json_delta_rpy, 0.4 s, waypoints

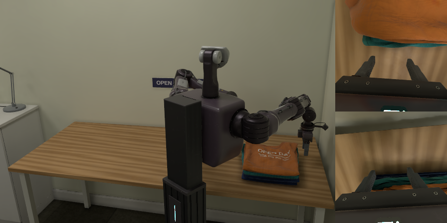R 659 -127 86, 0 0 -100, -82 -58 0, 75. L 446 176 83, 8 -11 -99, -82 -57 -1, 75. Base. Camera -953 -973 938, 59 74 -33, 77 -63 -5

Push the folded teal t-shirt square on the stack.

{"right": {"position": {"x": -0.2, "y": 0.1, "z": 0.0}}, "left": {"position": {"x": 1.3, "y": 2.4, "z": -5.8}, "rotation": {"roll": -10.1, "pitch": -6.7, "yaw": 0.7}, "grip": 0.65}}
